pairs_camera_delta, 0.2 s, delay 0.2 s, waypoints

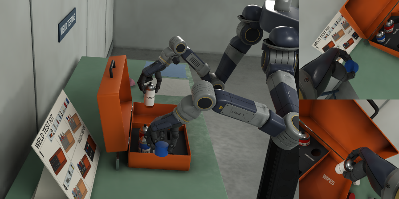R 1 -42 1722, -7 91 40, -98 1 -18, 37, tips 15 19 124, 24 72 125, 6 72 125, -10 42 56, -22 42 51. L 39 151 1226, -7 91 40, 94 20 -29, 37, tips 15 -20 124, 24 -72 126, 7 -72 125, -10 -43 56, -22 -42 51. Base. Camera 837, 7 -91 -40

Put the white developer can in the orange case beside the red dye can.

R: position x=-8 y=+42 z=-81 rotation rx=+0.1 ry=-3.5 rz=-1.3 grip=-14 thumb thumb_x=+2 thumb_y=+24 thumb_z=-6 index index_x=-1 index_y=-12 index_z=-2 middle middle_x=+0 middle_y=-11 middle_z=-3 ring ring_x=+0 ring_y=+0 ring_z=+0 little little_x=+1 little_y=+0 little_z=+0 | L: position x=+0 y=+0 z=+0 rotation rx=+0.4 ry=-0.4 rz=-0.4 grip=-16 thumb thumb_x=+0 thumb_y=-13 thumb_z=-3 index index_x=-1 index_y=+7 index_z=-2 middle middle_x=+0 middle_y=+7 middle_z=-2 ring ring_x=-1 ring_y=+0 ring_z=+0 little little_x=+0 little_y=+0 little_z=+0 | base forward=+0 left=-1 turn_left=+0.0
